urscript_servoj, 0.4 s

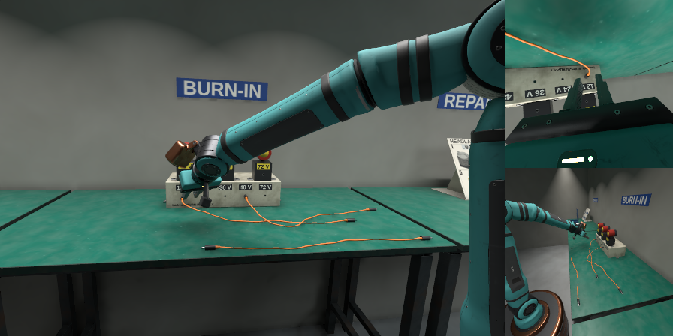R joints -56 2 113 -48 24 59, 536 577 892, 65 42 -64, -55 84 -1, 25. Camera -256 401 1132, 98 -2 -19, -1 -100 3
servoj([-0.9704, 0.0409, 1.9742, -0.8321, 0.4150, 1.0380])
rq_move(197)

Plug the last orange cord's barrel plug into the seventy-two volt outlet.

servoj([-0.9150, -0.0622, 2.0693, -0.0847, 0.2946, 0.1080])
